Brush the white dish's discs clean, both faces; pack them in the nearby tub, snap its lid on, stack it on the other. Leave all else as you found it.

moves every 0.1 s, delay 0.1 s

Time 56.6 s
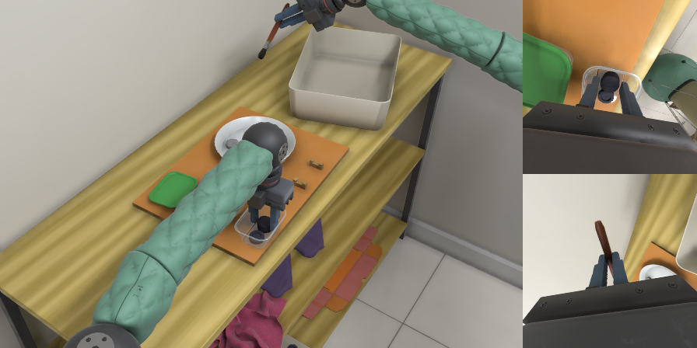C542 R510680589419552525555584502011e666689529 L501736471500600500587500452037e445687358

L501462507500501500500
L502459517500503500504e510482522
R500498499 L504473533500505500500
L505490546500506500500
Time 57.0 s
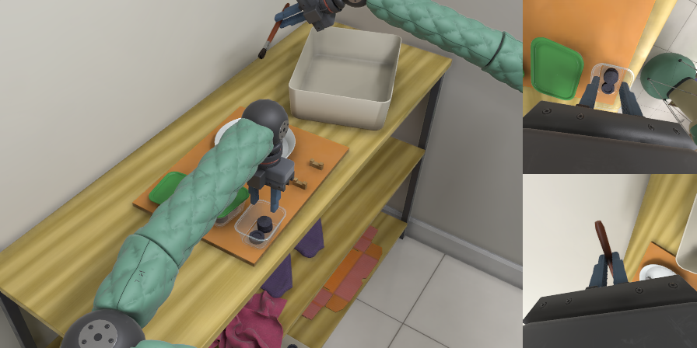C542 R510680589419552525554584502011e666689529 L501721476500600500586500449041e449680365

L506500554500507500500
L505502555500507500500
L505502553501507500500e527504549
L506501552501507501500e530502548
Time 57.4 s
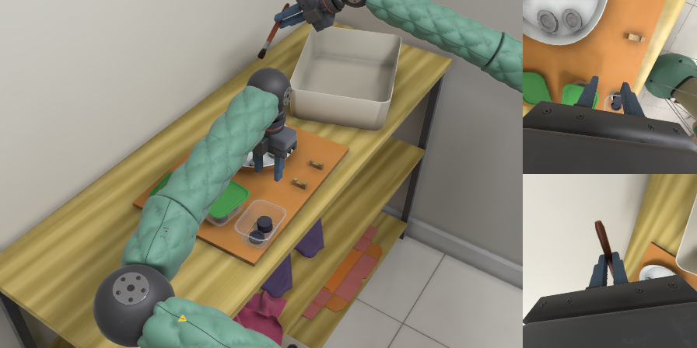C542 R509680589419552525555584501011e666689529 L504722499501600499581499441041e459681385

L506500554501508501500e534503550
L506502553501508500500e536506549
L505502553501507500500e539507548
L505503552501507501500e543507548
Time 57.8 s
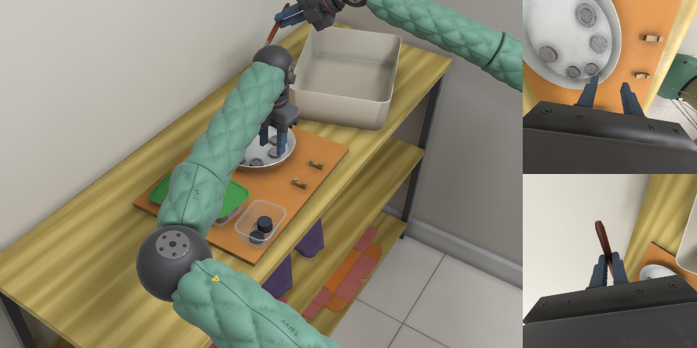C542 R510680589419552525554584502011e666689529 L506723522501600499573499432041e473680404

L505509549501507501500e545509547
L504517542501506500500
L502522525
L500522510501501501500
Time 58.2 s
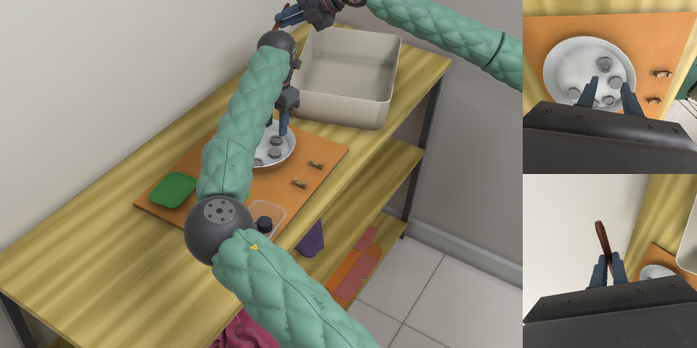C542 R510680589419552525554584502011e666689529 L508728542501600499567498426041e487684418

L499513501
L500504499
hold
hold
